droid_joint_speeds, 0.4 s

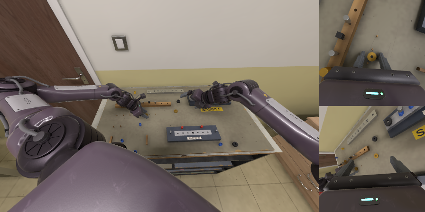R joints 79 12 -82 75 -53 -3 -46, 569 154 157, 19 62 -76, 29 -78 -56, 110. L joints 96 98 -125 114 -36 0 -116, 410 376 28, 40 -30 -87, -60 -80 0, 41. Torso joints 797. Base. Head 36 50. Camera 118 49 624, 52 38 -77, 59 -81 0

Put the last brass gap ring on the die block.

[0.30, -0.43, -0.35, -0.18, 0.06, -0.16, -0.66, 0.00, 0.00, 0.00, 0.00, 0.00, 0.00, 0.00, 0.00, 0.62, 0.000, 0.000, 0.000, 0.000, 0.00, 0.00]
